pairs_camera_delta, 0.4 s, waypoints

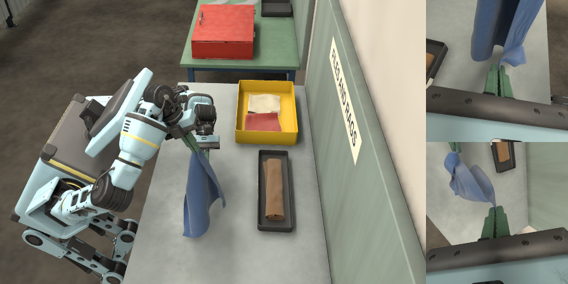R -57 18 1312, 48 72 51, 87 -31 -38, 2. L -31 96 1553, 0 98 -18, -100 2 8, 2. Base. Camera 1276, -3 -76 -65

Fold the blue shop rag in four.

R: position x=-2 y=-3 z=-4 rotation rx=-2.7 ry=+0.2 rz=+0.0 grip=-2 | L: position x=-5 y=+30 z=-9 rotation rx=-4.4 ry=+0.0 rz=+3.6 grip=+11 | base forward=+0 left=+0 turn_left=+0.0
